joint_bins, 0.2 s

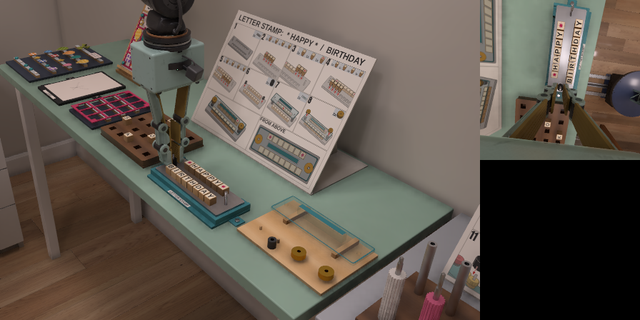R joints 10 49 103 0 28 80, 798 -136 52, 0 0 -100, -100 0 0, 15. Torso joints 146. Camera 269 -940 615, 57 64 -52, 76 -65 4

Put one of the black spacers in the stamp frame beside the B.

128 128 128 128 128 128 37 128
